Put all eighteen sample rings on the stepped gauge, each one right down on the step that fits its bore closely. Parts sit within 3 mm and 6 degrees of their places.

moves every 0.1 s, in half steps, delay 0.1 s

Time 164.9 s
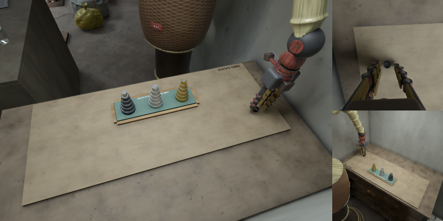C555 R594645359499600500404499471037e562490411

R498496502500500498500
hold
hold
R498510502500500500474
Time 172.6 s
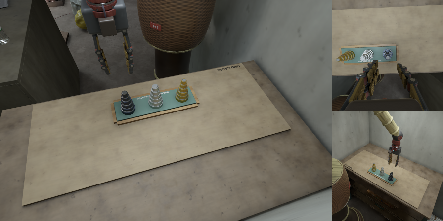C555 R468596355500600500404500471051e491453427

hold
hold
hold
hold
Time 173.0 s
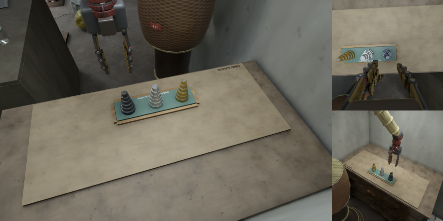C555 R468596355500600500404500471051e491453427

R501496504
hold
hold
R499496504
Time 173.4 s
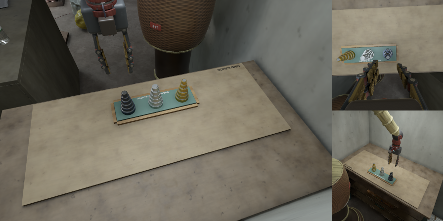C555 R468596355500600500404500471051e491453427

hold
hold
hold
hold
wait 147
done
